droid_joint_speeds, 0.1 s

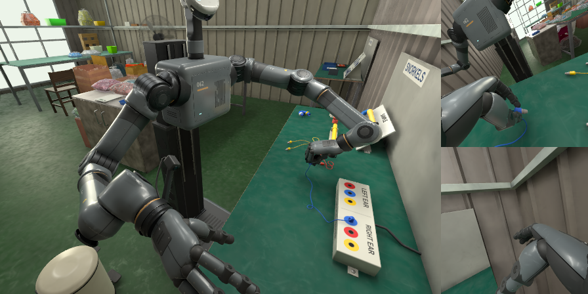R joints -14 45 31 103 -102 35 -154, 557 -455 243, 69 50 -52, 70 -64 32, 96, tips 17 -13 122, 29 106 123, 6 107 125, -18 107 121. L joints 77 38 -93 47 -52 107 48, 520 152 83, -20 10 -98, 91 40 -14, 0, tips 17 -35 123, 25 -59 125, 6 -44 67, -13 -41 60. Torso joints 630. Base. Camera 651 -610 559, -53 67 -51, 79 62 0

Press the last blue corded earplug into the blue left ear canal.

[-0.01, 0.00, 0.00, 0.01, -0.01, 0.00, 0.01, 0.00, 0.000, 0.000, 0.000, 0.000, 0.000, 0.000, 0.000, 0.000, 0.000, 0.000, 0.000, 0.000, -0.15, 0.00, 0.25, -0.22, 0.36, -0.16, 0.11, 1.00, 0.001, 0.010, 0.008, 0.005, -0.014, 0.009, 0.000, 0.000, 0.000, 0.000, 0.000, 0.000, 0.000, 0.000, 0.000, 0.00]
